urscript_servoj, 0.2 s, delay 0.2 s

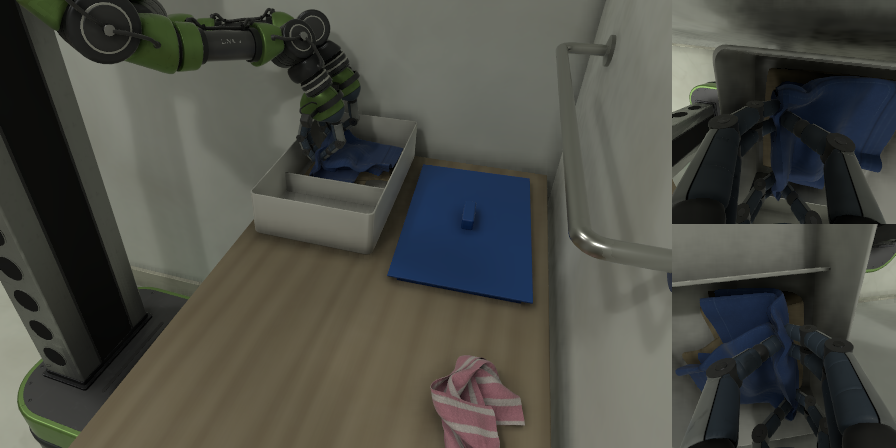R joints -58 30 51 -30 -62 -113, 422 262 71, -11 5 -99, -99 -3 11, 0, tips 0 -10 143, 12 7 146, -12 7 146. L joints 26 -9 102 13 -61 151, 419 378 72, -11 5 -99, 99 3 -10, 0, tips 0 4 142, 12 -11 146, -12 -12 146. Torso joints 675. Base. Camera 785 -626 574, -28 76 -58, 94 34 -1
servoj([-1.0096, 0.5272, 0.8855, -0.5230, -1.0806, -1.9660]) # right
rq_move(255) # right
set_thumb([0.000, -0.010, 0.143]) # right
set_index([0.012, 0.007, 0.146]) # right
set_middle([-0.012, 0.007, 0.146]) # right
servoj([0.4546, -0.1537, 1.7797, 0.2223, -1.0678, 2.6385]) # left
rq_move(255) # left
set_thumb([0.000, 0.004, 0.142]) # left
set_index([0.012, -0.011, 0.146]) # left
set_middle([-0.012, -0.012, 0.146]) # left
set_torso([0.675])
set_base([0.000, 0.000, 0.0000])

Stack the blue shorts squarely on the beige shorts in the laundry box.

servoj([-0.9740, 0.5926, 0.7526, -0.4199, -1.0469, -2.0182]) # right
set_thumb([0.000, 0.019, 0.125]) # right
set_index([0.012, -0.019, 0.131]) # right
set_middle([-0.012, -0.019, 0.131]) # right
servoj([0.4290, -0.0945, 1.7002, 0.1595, -1.1384, 2.6848]) # left
set_thumb([0.000, -0.022, 0.125]) # left
set_index([0.012, 0.014, 0.133]) # left
set_middle([-0.012, 0.014, 0.132]) # left
set_base([0.000, 0.000, 0.0002])
